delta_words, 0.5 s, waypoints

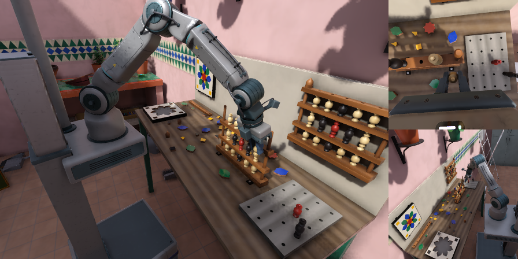R 222 389 579, 30 94 15, 46 0 -89, 21. Base. Camera 564, 0 48 88, 100 -1 0

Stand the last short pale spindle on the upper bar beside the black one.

R left 17 up 43 away 74 tipleft 1 close 21 B500500500
